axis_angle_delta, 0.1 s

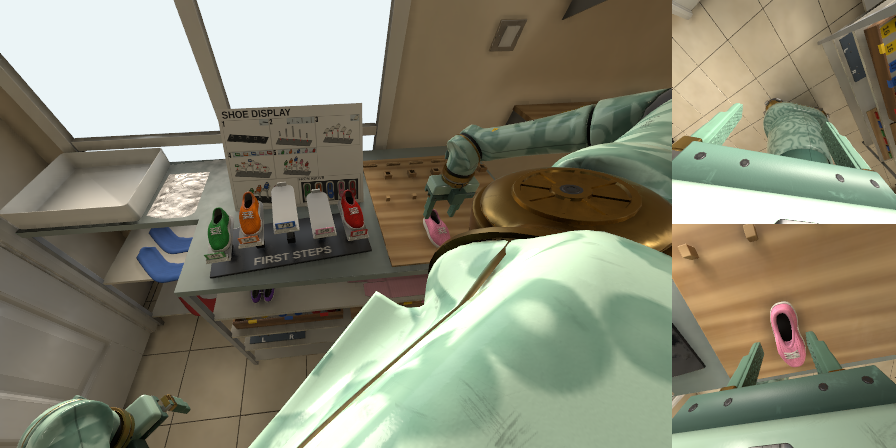R 196 -613 900, 1 -1 -100, -68 -73 0, 60. L 376 166 768, 0 0 -100, 0 -100 0, 110. Base. Head -50 49. Camera 103 -60 1409, 42 -50 -76, -76 -65 0

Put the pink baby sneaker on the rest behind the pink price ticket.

right position: -0.1 0.0 -0.4
left position: 0.0 0.0 0.0
base: 0.0 0.0 0.0
